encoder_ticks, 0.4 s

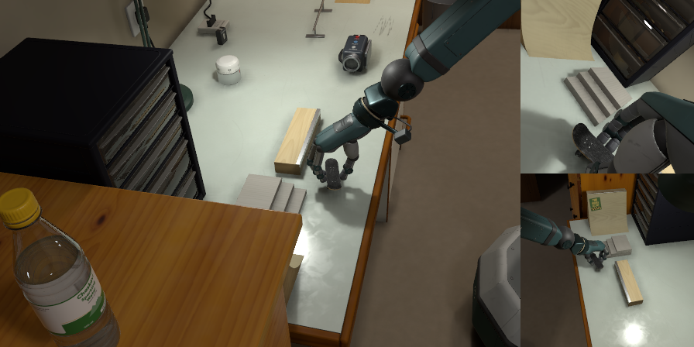R joints 71 42 92 3 0, 290 -629 33, 3 -9 -100, 32 -94 10, 24, tips 15 26 125, 21 65 126, 4 65 126. Torso joints 491. Camera 1118 -439 795, -70 -29 -66, -29 95 -11
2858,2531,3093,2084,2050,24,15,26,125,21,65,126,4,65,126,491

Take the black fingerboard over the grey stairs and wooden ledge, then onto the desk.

2859,2554,3057,2139,2050,9,15,29,124,21,63,125,4,63,125,491
